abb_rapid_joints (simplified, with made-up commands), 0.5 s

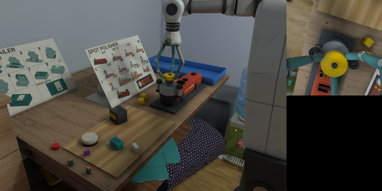R joints 92 75 -92 92 -91 87 -151, 496 -431 909, 0 0 -100, 98 -20 0, 56, tips 0 -33 200, 30 17 199, -30 18 199. Torso joints 335. Base. Camera -3 468 1297, 53 -73 -44, -81 -59 0
MoveAbsJ [91.8,74.9,-91.8,92.5,-90.6,87.3,-150.7], v10, fine, tool0;
g_MoveTo 55.7;
Set_thumb [0.0,-33.3,199.9];
Set_index [29.9,17.2,199.3];
Set_middle [-30.1,17.7,199.4];
Set_torso [335.3];
Set_base [0.0,0.0,0.0];

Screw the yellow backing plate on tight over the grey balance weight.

MoveAbsJ [91.3,74.8,-91.4,92.3,-90.6,87.1,-91.9], v10, fine, tool0;
g_MoveTo 36.9;
Set_thumb [0.0,-15.3,194.6];
Set_index [10.0,6.2,193.6];
Set_middle [-9.3,5.3,193.5];
Set_base [0.0,-0.1,0.0];
